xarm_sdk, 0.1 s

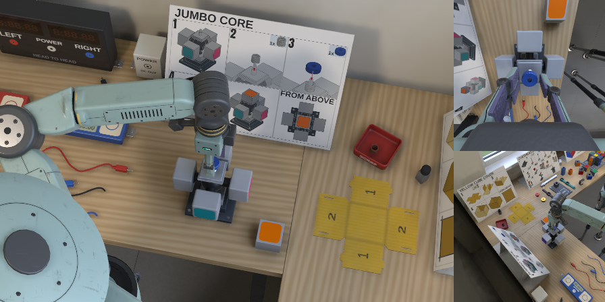R 619 28 928, 0 -1 -100, -94 -35 0, 39. Base. Camera 6 -380 2278, 42 25 -87, 54 -84 1
arm.set_servo_cartesian([619.4, 27.9, 928.1, 179.9, -0.3, -69.3])
arm.set_gripper_position(276)
base.move(0.0, 0.0, 0.0)

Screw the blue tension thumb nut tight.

arm.set_servo_cartesian([619.4, 27.8, 928.2, 179.9, -0.3, -69.7])
arm.set_gripper_position(128)
